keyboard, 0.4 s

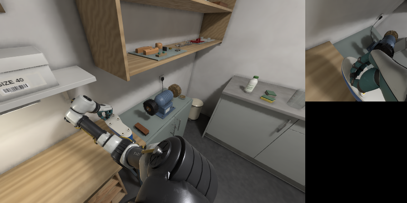R -305 511 508, 0 100 0, 39 0 92, 9, tips 14 33 124, 24 57 125, 6 58 126, -10 41 57, -22 41 51. Base. Camera 1535, 0 60 80, 100 -1 0

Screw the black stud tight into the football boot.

> q1 z3 thumb -2 -14 4 index 1 7 2 middle 0 10 4 little -1 0 1
